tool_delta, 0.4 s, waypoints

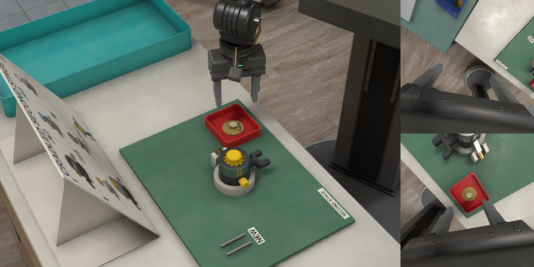R 47 924 1039, 0 100 0, -99 0 -15, 67. L 384 785 680, 0 100 0, -80 0 59, 110. Camera 1024, -2 70 71, 100 3 0

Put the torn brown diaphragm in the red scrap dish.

R484468451500500500514 L500500500500500500500
